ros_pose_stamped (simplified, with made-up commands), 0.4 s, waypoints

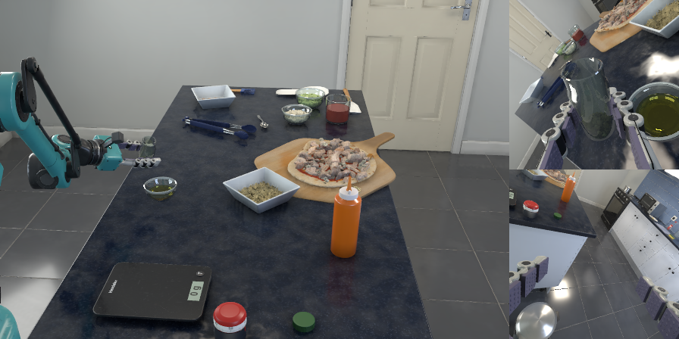R 400 -64 261, 52 77 -37, 85 -44 29, 116. L 80 982 111, 64 69 -34, 52 -72 -47, 39. Camera 473 -328 763, -7 88 -46, 100 8 0
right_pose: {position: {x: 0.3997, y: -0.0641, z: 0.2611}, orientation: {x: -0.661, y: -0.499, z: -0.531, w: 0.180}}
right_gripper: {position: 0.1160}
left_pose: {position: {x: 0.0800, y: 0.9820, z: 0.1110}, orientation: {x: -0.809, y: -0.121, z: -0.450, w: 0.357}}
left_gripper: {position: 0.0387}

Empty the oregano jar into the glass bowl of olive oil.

right_pose: {position: {x: 0.4001, y: -0.0646, z: 0.2609}, orientation: {x: -0.661, y: -0.498, z: -0.531, w: 0.180}}
left_pose: {position: {x: 0.0777, y: 0.9879, z: 0.1014}, orientation: {x: -0.808, y: -0.126, z: -0.447, w: 0.363}}
left_gripper: {position: 0.0000}
